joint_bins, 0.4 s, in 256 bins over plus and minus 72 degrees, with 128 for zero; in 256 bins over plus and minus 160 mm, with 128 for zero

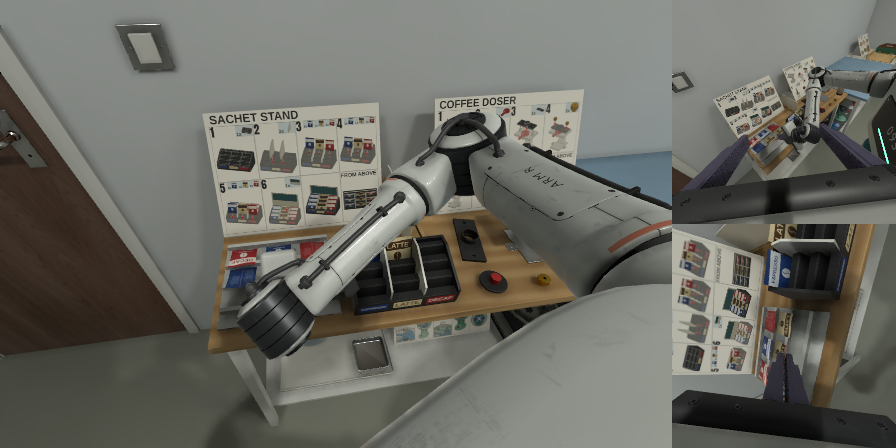R joints 80 27 -109 122 34 -100 34, 463 -147 99, 63 -27 -73, -67 29 -68, 3. L joints 68 44 -12 136 -76 90 25, 333 83 462, 34 -78 -53, -90 -43 7, 128. Torso joints 398. Base. Camera 139 -44 571, 60 -39 -70, -54 -84 0

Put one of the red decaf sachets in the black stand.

146 163 143 141 164 142 101 13 129 128 128 128 128 128 128 255 127 128 128 128
